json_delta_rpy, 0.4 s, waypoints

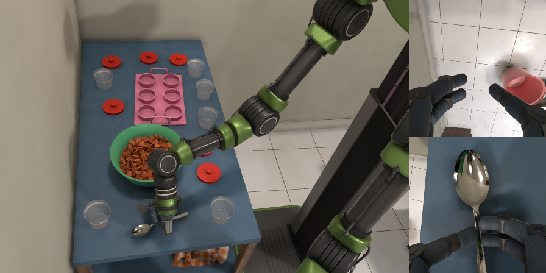R 608 69 794, 15 4 -99, 28 -96 0, 0, tips 0 -8 127, 12 9 130, -12 10 130. L 410 542 714, 4 12 -99, -100 4 -4, 30, tips 0 24 145, 12 -23 147, -12 -23 147. Base. Camera 674 610 1839, -20 -64 -75, -98 18 11

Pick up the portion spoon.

{"right": {"position": {"x": 29.7, "y": 2.6, "z": 68.0}, "rotation": {"roll": 2.2, "pitch": -1.6, "yaw": -15.6}, "thumb": {"thumb_x": 0.0, "thumb_y": 15.1, "thumb_z": -10.2}, "index": {"index_x": 0.0, "index_y": -14.0, "index_z": -8.8}, "middle": {"middle_x": 0.0, "middle_y": -14.9, "middle_z": -8.7}}, "left": {"position": {"x": 69.6, "y": -90.9, "z": 32.3}, "rotation": {"roll": 27.6, "pitch": -15.2, "yaw": -4.9}, "thumb": {"thumb_x": 0.0, "thumb_y": -0.4, "thumb_z": 0.6}, "index": {"index_x": 0.0, "index_y": 0.2, "index_z": 0.1}, "middle": {"middle_x": 0.0, "middle_y": 0.2, "middle_z": 0.1}}, "base": {"forward": 0.0, "left": 0.1, "turn_left": 0.0}}
